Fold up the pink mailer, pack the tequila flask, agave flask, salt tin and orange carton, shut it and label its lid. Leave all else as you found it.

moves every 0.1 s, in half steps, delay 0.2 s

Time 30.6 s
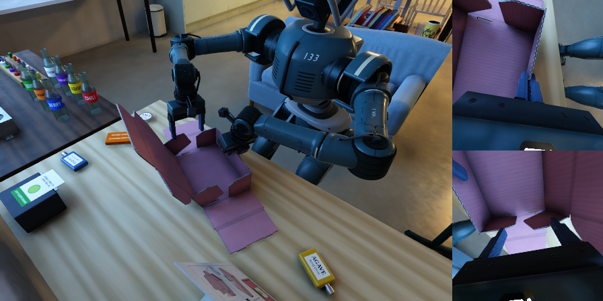C543 R469647429497600499414497450090e459604503 L504657416481591538588499548003e577602355

R511530509
R503530505
R500524503
hold
hold
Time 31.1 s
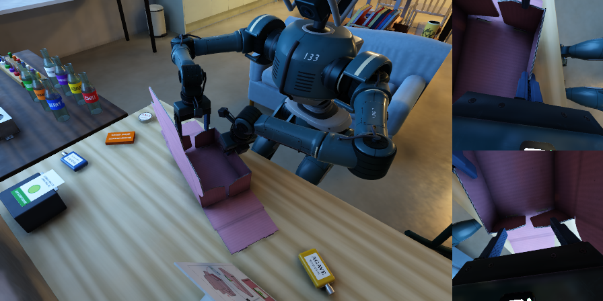C543 R472648430498600499414497450090e459605504 L503657416479591537587500549003e577601355

L497502495500496500540
L497500495500496500540
L497500495501496498540
L496500499501498498540
L497500500500498500540
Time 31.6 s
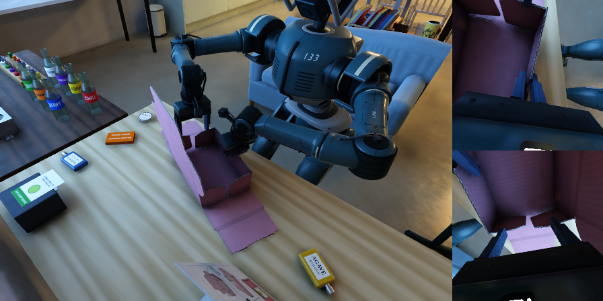C543 R472648431498600499414498450090e459605503 L503657415479591537587500550016e578601355

L498500499500498500540
L498502499500500500540
L498502499500500500532
hold
hold
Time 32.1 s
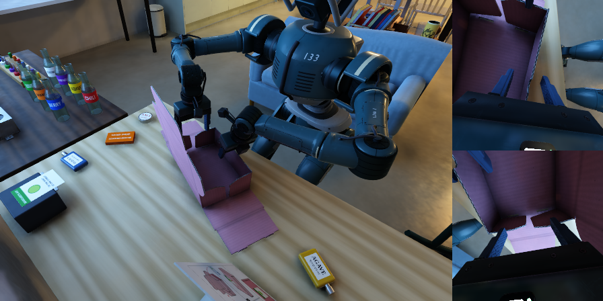C543 R472648431498600499414498450090e459605503 L503656415478591537586500550061e578601355

hold
hold
L497500500
L497498500
L504472485497502497500
L517430460494506495500
